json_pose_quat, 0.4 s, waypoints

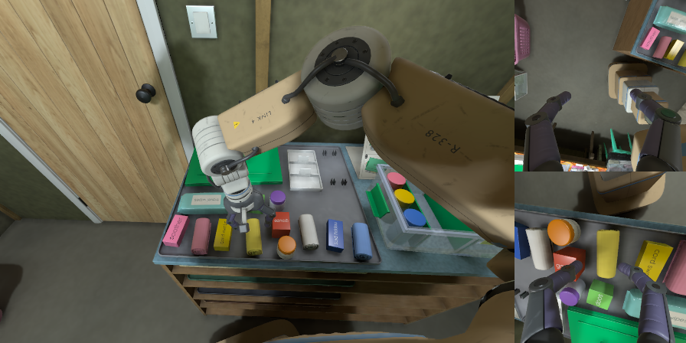R 378 -106 85, -5 -20 -98, 25 95 -21, 54, tips 0 -36 146, 0 35 147. L 368 351 384, 0 0 -100, 0 -100 0, 91, tips 0 54 146, 0 -53 147. Base. Head -18 46. Camera 97 -23 598, 66 -22 -72, -31 -95 0
{"right": {"position": [0.378, -0.106, 0.085], "rotation": [0.011, -0.129, -0.986, 0.103], "gripper": 0.054, "thumb": [0.000, -0.036, 0.146], "index": [0.000, 0.035, 0.147]}, "left": {"position": [0.368, 0.351, 0.384], "rotation": [0.000, -1.000, 0.000, 0.001], "gripper": 0.091, "thumb": [0.000, 0.054, 0.146], "index": [0.000, -0.053, 0.147]}, "base": [0.000, 0.000, 0.000], "head": [-0.314, 0.801]}

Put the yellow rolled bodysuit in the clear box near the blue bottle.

{"right": {"position": [0.376, -0.103, 0.035], "rotation": [0.011, -0.115, -0.988, 0.104], "index": [0.000, 0.036, 0.147]}, "left": {"gripper": 0.092, "thumb": [0.000, 0.055, 0.146], "index": [0.000, -0.054, 0.147]}}
